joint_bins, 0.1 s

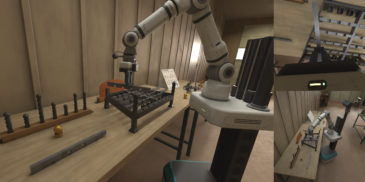R joints -12 29 100 0 51 34, 588 108 182, -1 0 -100, -39 -92 1, 12. Torso joints 511. Base. Camera 547 759 329, -1 -97 -26, -100 -1 7

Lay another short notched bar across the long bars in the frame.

132 131 131 127 121 139 0 128 128 128 128
